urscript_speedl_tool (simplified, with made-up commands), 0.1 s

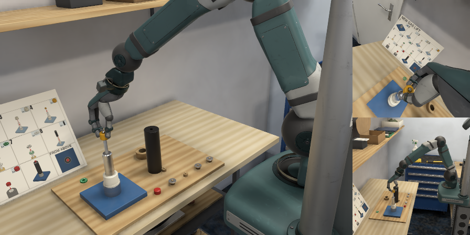R -226 428 830, 2 98 -22, -78 15 61, 20, tips 15 30 124, 21 64 125, 4 65 125. Base. Camera 665, -2 43 90, 100 5 0

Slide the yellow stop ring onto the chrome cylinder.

speedl(in_tool([-0.018, 0.016, 0.113, 0.00, 0.00, 0.00]), a=5)
rq_move(241)
set_thumb([0.000, 0.000, 0.000])
set_index([0.000, 0.000, 0.000])
set_middle([0.000, 0.000, 0.000])
set_base([0.000, 0.000, 0.00])
